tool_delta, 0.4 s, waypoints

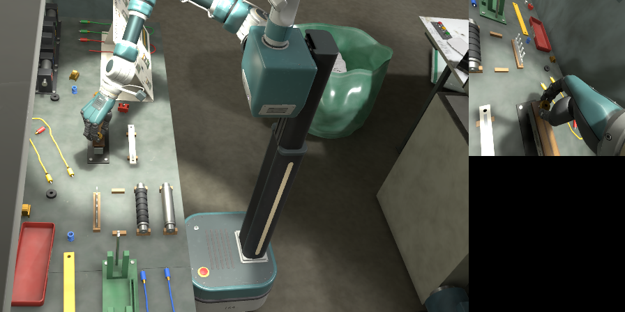R -199 1283 1249, -1 100 1, -56 1 -83, 17, tips 15 30 124, 24 61 125, 6 64 126, -10 42 56, -22 42 51. Base. Camera 1389, 13 72 69, 98 -18 0

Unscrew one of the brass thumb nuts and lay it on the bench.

R523525482500500522486t500511496i499495498m500492496r500501499l500500500 B500500500
